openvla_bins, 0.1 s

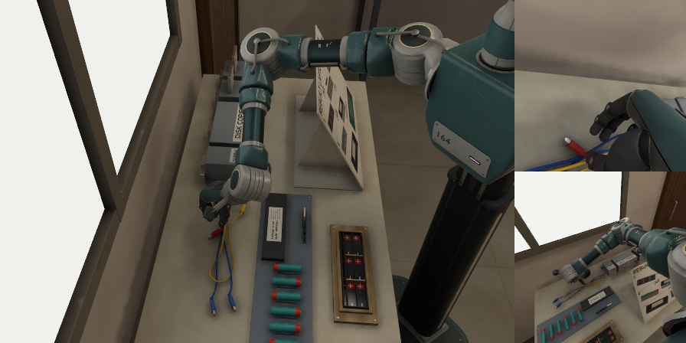R -100 117 1226, 0 70 72, -72 -49 48, 18, tips 15 30 124, 23 63 125, 6 63 125, -10 40 66, -21 39 60. Base. Camera 1012, 1 -70 -71

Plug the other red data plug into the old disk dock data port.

128 128 128 128 128 128 47 128 128 128 128 128 128 128 128 128 128 128 128 128 128 128 128 128 128
